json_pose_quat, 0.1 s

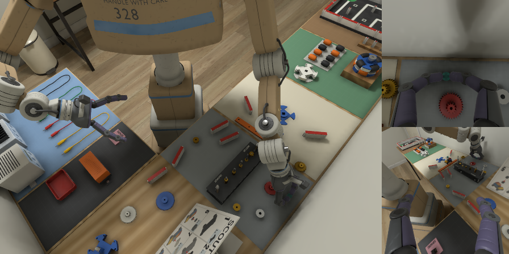R 304 -117 240, -15 82 -55, 98 8 -16, 126, tips 0 -74 146, 0 74 147. L 504 419 18, 33 38 -87, 75 -66 0, 11, tips 0 15 129, 0 -12 130. Base. Camera 728 151 865, -52 -7 -85, 0 100 -8
{"right": {"position": [0.304, -0.117, 0.240], "rotation": [0.393, -0.622, -0.622, -0.268], "gripper": 0.126, "thumb": [0.000, -0.074, 0.146], "index": [0.000, 0.074, 0.147]}, "left": {"position": [0.504, 0.419, 0.018], "rotation": [0.107, -0.880, -0.399, -0.234], "gripper": 0.011, "thumb": [0.000, 0.015, 0.129], "index": [0.000, -0.012, 0.130]}, "base": [0.000, 0.000, 0.000]}

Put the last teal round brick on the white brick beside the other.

{"right": {"position": [0.304, -0.117, 0.239], "rotation": [0.392, -0.623, -0.622, -0.267]}, "left": {"position": [0.492, 0.419, 0.050], "rotation": [0.085, -0.914, -0.314, -0.244], "gripper": 0.000, "thumb": [0.000, 0.011, 0.128], "index": [0.000, -0.005, 0.127]}}
